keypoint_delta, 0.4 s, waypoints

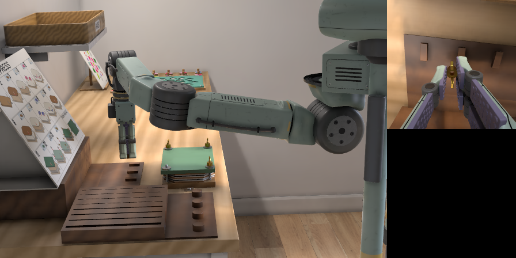R -201 527 1707, -1 100 0, 12 1 -99, 12. Base. Camera 587, -1 27 96, 100 3 0

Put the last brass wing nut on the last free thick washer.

R545473448494500482513500517 B500500500
